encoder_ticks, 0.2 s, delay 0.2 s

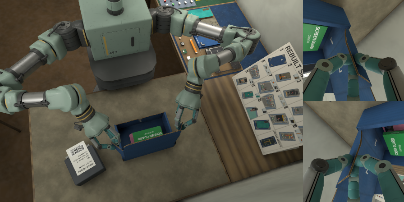R joints 103 50 -84 124 -127 77 115, 531 -128 1017, 59 39 -71, -55 84 0, 0, tips 0 -9 146, 5 3 145, -6 4 144. L joints 104 51 -86 124 -127 76 116, 530 131 1018, 59 -38 -71, 55 84 0, 0, tips 0 10 146, 5 -3 146, -5 -3 145. Torso joints 253. Base. Camera 710 -94 1769, -38 18 -91, 29 96 7
3222,2615,1087,3456,599,2926,3358,0,0,-9,146,5,3,145,-6,4,144,3233,2623,1074,3461,602,2916,3365,0,0,10,146,5,-3,146,-5,-3,145,253,0,0,2048

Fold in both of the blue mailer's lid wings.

3288,2429,1023,3481,378,3184,3681,23,0,13,131,-21,-13,122,18,-10,124,3306,2434,1001,3485,393,3162,3696,27,0,-13,131,-23,13,121,21,13,122,252,0,0,2048
